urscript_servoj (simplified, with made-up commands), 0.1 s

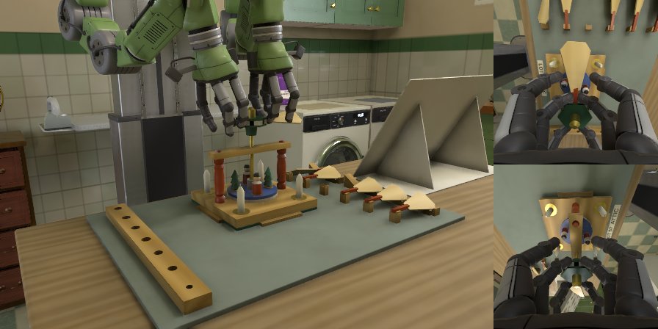R joints -12 -26 75 66 137 146 -40, 443 -55 190, 0 26 -97, -100 0 0, 47, tips 18 -31 146, 18 32 147, -18 15 147, -18 -14 147. L joints -25 -22 83 52 61 -155 -91, 443 55 196, 0 9 -100, 100 0 0, 39, tips 18 28 147, 18 -28 147, -18 -9 145, -18 9 145. Torso joints 828. Base. Camera 1112 -437 309, -82 52 -25, 54 84 -1
right: servoj([-0.2139, -0.4475, 1.3154, 1.1586, 2.3909, 2.5516, -0.6989])
right: rq_move(160)
right: set_thumb([0.018, -0.031, 0.146])
right: set_index([0.018, 0.032, 0.147])
right: set_middle([-0.018, 0.015, 0.147])
right: set_ring([-0.018, -0.014, 0.147])
left: servoj([-0.4314, -0.3787, 1.4491, 0.9090, 1.0608, -2.7082, -1.5965])
left: rq_move(175)
left: set_thumb([0.018, 0.028, 0.147])
left: set_index([0.018, -0.028, 0.147])
left: set_middle([-0.018, -0.009, 0.145])
left: set_ring([-0.018, 0.009, 0.145])
set_torso([0.828])
set_base([0.000, 0.000, 0.0000])

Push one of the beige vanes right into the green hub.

right: servoj([-0.2092, -0.4509, 1.3194, 1.1580, 2.3894, 2.5543, -0.7053])
right: set_thumb([0.018, -0.032, 0.146])
right: set_index([0.018, 0.031, 0.147])
right: set_ring([-0.018, -0.015, 0.147])
left: servoj([-0.4294, -0.3831, 1.4530, 0.9102, 1.0623, -2.7099, -1.5970])
left: set_thumb([0.018, 0.027, 0.147])
left: set_index([0.018, -0.027, 0.147])
left: set_middle([-0.018, -0.010, 0.145])
left: set_ring([-0.018, 0.010, 0.145])
set_base([0.000, 0.000, 0.0001])
